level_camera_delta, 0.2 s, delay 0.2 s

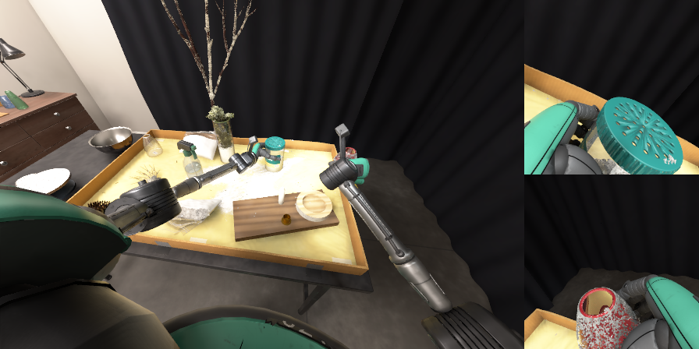R 276 389 450, -1 62 78, 100 0 1, 68, tips 15 6 124, 21 87 125, 4 91 125, -13 88 122, -28 84 109. L 56 497 655, 87 42 27, 30 1 -96, 82, tips 17 2 124, 21 -94 125, 4 -95 125, -12 -95 122, -28 -90 109. Base. Head 20 44. Camera 592, 0 70 72, 100 0 0

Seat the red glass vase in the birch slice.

R500499499500500500485t501524498i499487500m501491499r500496500 L500499499500500500485t499460496i499523500m500512500r500506501l500500500 B500500500
